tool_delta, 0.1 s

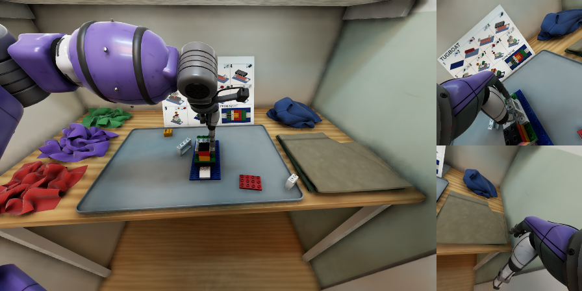R 451 204 161, 0 100 0, 48 0 88, 96, tips 15 -12 123, 21 106 124, 4 106 125, -13 107 122. L -20 259 374, -1 100 -1, -2 -1 -100, 15, tips 17 -26 124, 16 -66 125, 7 -45 63, -10 -43 55. Base. Head 21 39. Camera 369, 0 63 77, 100 0 0

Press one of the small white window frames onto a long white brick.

R500500500 L500500504500500500485t502475492i503524492m500500500r500500500
